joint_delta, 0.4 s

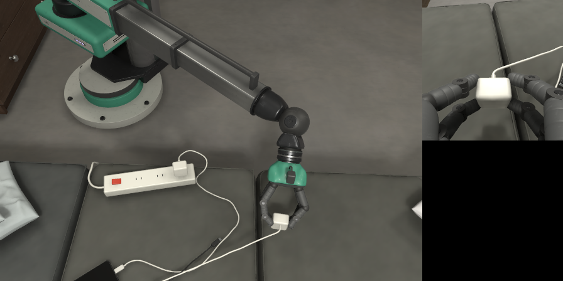R joints -85 231 254 -46 -65 158, 306 1051 81, 69 37 -63, 47 -88 0, 33, tips 18 -23 145, 18 26 146, -18 25 146, -18 -23 145. Torso joints 295. Camera 666 1104 893, -46 -34 -82, -60 80 0

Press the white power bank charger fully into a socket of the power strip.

R509483483492524491486t500538479i500448465m500447464r500551466
